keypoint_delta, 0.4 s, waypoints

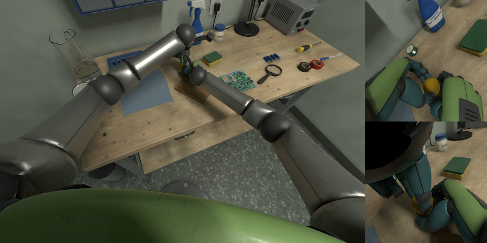R 11 519 614, -58 67 47, 62 -1 78, 27, tips 17 16 124, 14 71 125, 6 45 63, -10 43 55, -22 42 50. L 6 476 613, 1 100 0, 19 0 -98, 30, tips 14 -23 124, 24 -69 126, 6 -67 125, -10 -42 56, -22 -42 51. Camera 534, 0 87 49, 100 0 0

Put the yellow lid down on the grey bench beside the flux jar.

R500502499510500513491500489t501523496i503479495m500499500r500499501l501500501 L452485526512497500518502471t501486497i499506499m500506498r501501501l501501500
